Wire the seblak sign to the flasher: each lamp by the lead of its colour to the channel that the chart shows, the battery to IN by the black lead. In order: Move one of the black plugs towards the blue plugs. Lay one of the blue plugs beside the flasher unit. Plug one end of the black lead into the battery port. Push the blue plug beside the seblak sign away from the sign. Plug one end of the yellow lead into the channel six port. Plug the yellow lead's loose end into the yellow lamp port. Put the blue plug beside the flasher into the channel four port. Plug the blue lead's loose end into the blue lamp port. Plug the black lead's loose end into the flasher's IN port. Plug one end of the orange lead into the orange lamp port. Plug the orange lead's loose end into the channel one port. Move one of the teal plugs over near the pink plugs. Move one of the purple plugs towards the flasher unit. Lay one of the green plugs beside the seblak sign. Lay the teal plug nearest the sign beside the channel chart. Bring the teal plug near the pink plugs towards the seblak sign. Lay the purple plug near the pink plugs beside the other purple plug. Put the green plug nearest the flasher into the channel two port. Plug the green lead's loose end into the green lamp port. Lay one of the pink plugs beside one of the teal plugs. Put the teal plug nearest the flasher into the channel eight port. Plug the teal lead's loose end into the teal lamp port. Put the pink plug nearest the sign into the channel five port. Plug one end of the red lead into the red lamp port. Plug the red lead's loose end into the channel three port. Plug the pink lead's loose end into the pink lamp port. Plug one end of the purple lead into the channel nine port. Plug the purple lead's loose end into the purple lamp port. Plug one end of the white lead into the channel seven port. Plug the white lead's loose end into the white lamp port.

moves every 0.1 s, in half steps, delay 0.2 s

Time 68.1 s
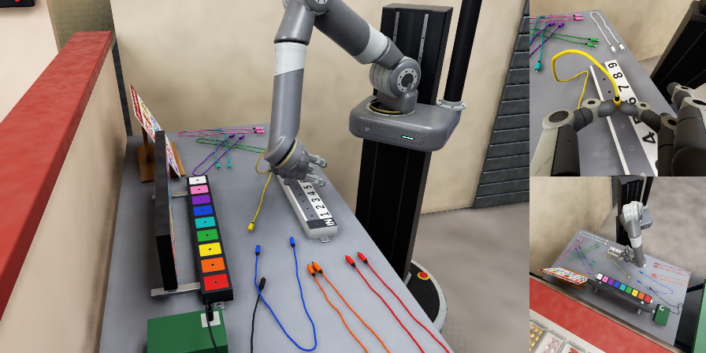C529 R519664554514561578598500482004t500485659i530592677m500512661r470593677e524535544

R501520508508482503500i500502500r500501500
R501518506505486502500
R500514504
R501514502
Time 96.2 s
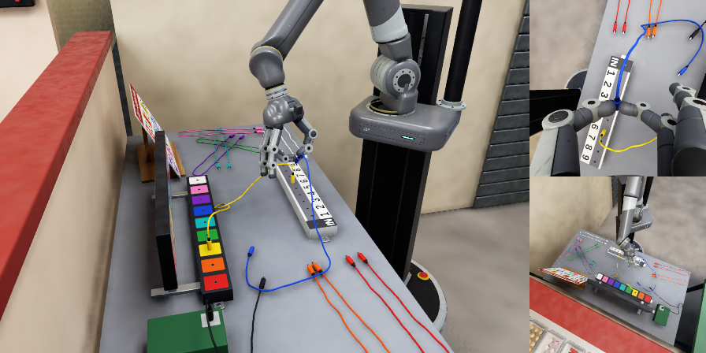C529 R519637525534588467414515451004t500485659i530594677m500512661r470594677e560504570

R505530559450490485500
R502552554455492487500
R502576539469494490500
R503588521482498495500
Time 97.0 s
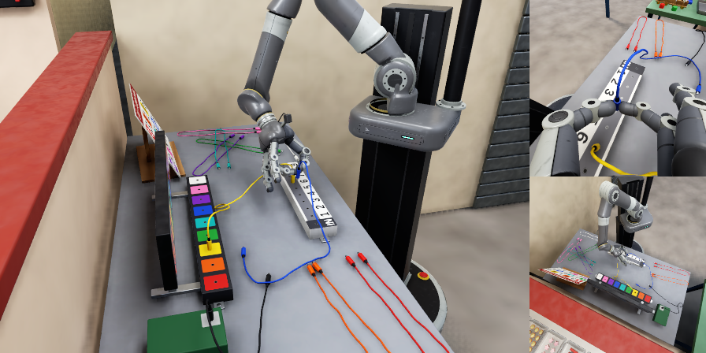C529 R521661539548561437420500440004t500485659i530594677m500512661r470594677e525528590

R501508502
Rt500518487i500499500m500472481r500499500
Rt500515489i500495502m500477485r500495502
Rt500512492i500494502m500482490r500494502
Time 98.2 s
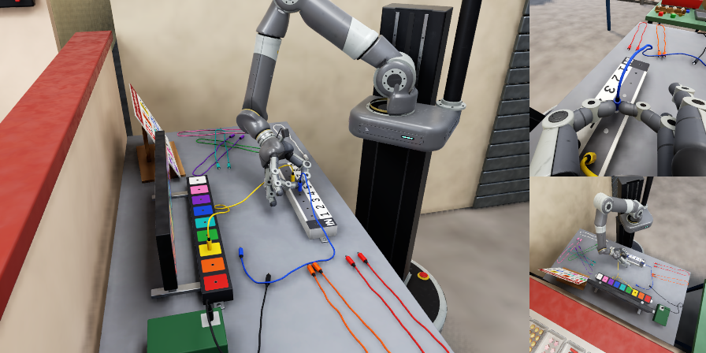C529 R522669538553551432420502440004t500485659i530594677m500512662r470593677e516540594

R501510502
Rt500513492m500479487
Rt500515491m500476485
Rt500516489m500474482
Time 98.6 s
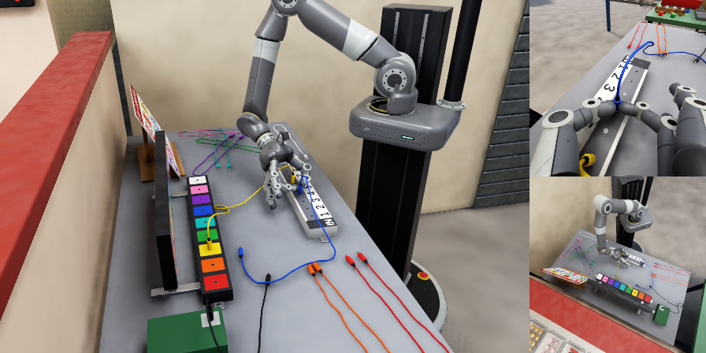C529 R522670538553551432420502440004t500485659i530594676m500512662r470594676e515541594

Rt500518488m500471479
R500506500t500521485m500467475
R500512500
R498516501
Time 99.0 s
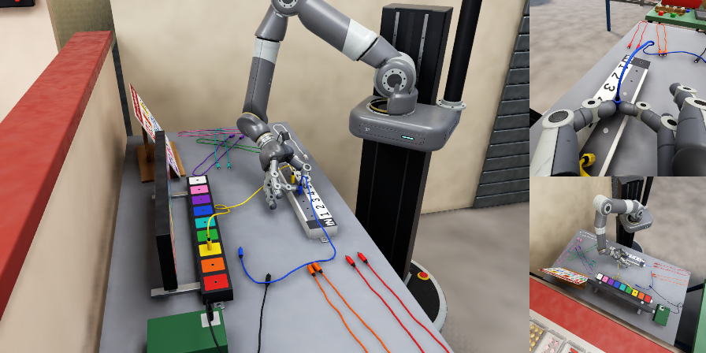C529 R523670538552551432420502440004t500485659i530595676m500512662r470594676e515541594

R498520501
R500520500
R500514500
hold
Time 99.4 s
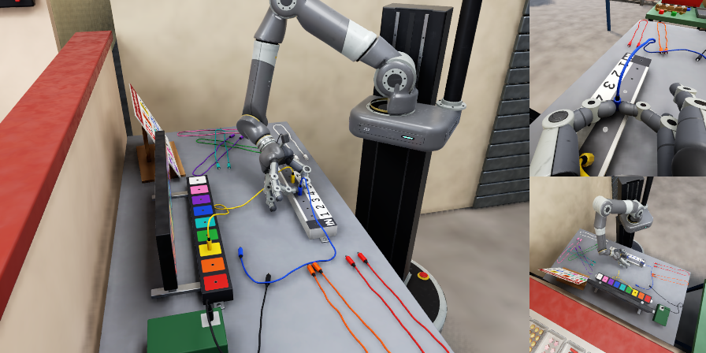C529 R522673538553551432420502440004t500485659i530595676m500512661r470594676e514543594

R502506499
hold
R501504497
hold
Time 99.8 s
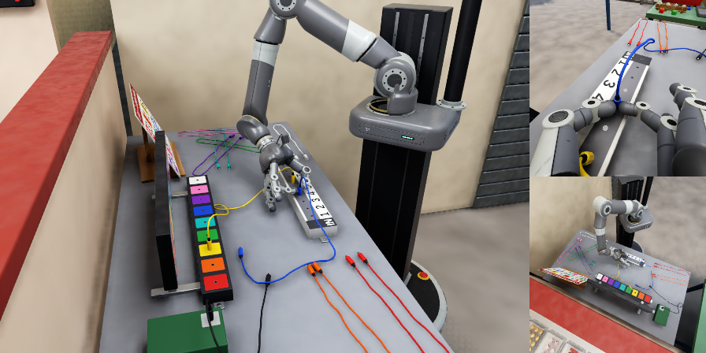C529 R522673538552551432420502440003t500485659i530595676m500512661r470594676e514543595

hold
R500500500500500500500
hold
hold
hold
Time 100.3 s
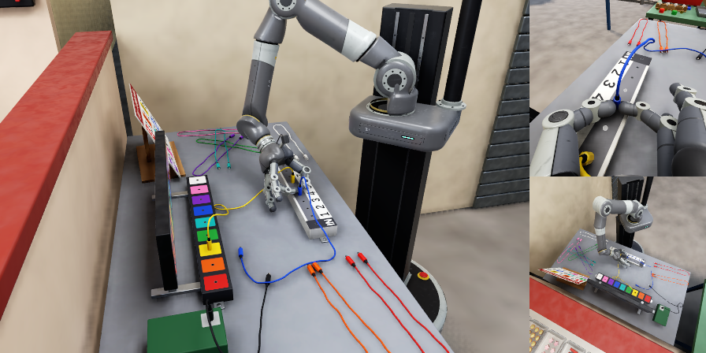C529 R522673538552552432420502440004t500485659i530595676m500511662r470594676e514543594

Rt500521485i500501500m500469476r500501500
Rt500514490i500510495m500478484r500511495
Rt500503496i500517491m500495494r500517491
Rt500497498i500525484m500504498r500522486
Rt500496499i500522485m500506499r500520486
Rt500496499m500506500r500515489
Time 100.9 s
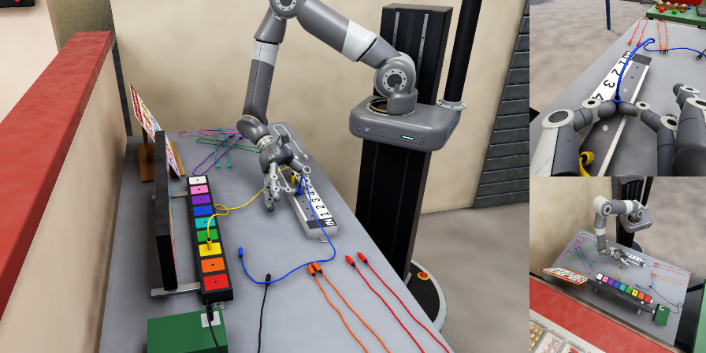C529 R522673538552552432420502440004t500484659i530606670m500512661r470606671e514543594

Rm500503501r500509493
Ri500502498
Rt500499500
hold
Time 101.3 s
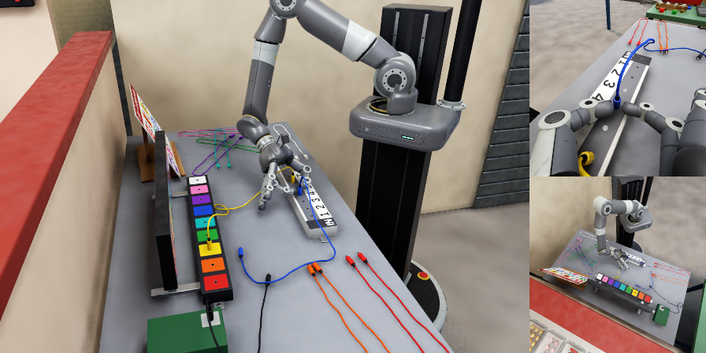C529 R522673538552552432420502440013t500480657i530624658m500517660r470625657e514543594

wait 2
R497498503
R489486514497500499500t500500501
R481474526t500501501
R479462531
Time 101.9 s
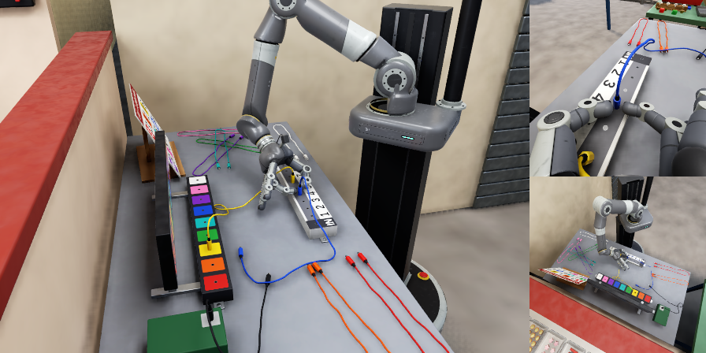C529 R522672539552551432420502440013t500480658i530624657m500517660r470624658e515542595

R479452527t500501500
R486442517
R493432508502500499500
R498418501504498500500
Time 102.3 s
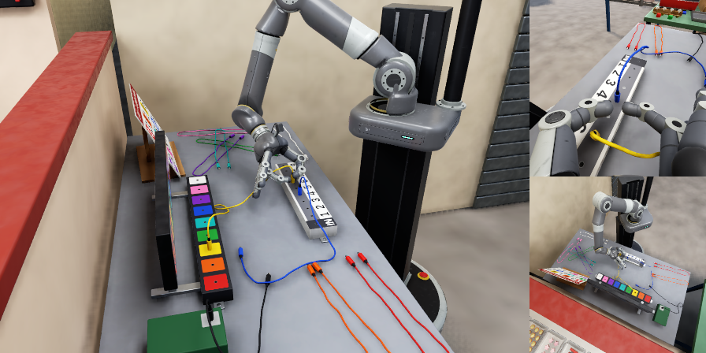C529 R517663545552551432420501440013t500481658i530624657m500517660r470624658e520535597

R501410497511496500500
R501410497524490500500
R500418496539486500500
R500440491553482500500
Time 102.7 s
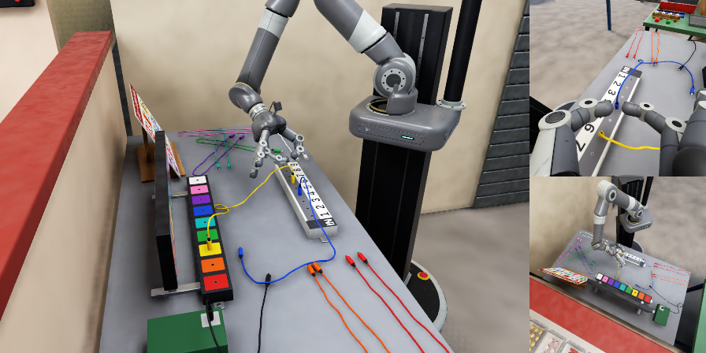C529 R516645546553557437421505439013t500481658i530624657m500517660r470624658e534519589

R500462489561478499500
R498482490565476499500
R498494490570476499500
R500500489567476498500
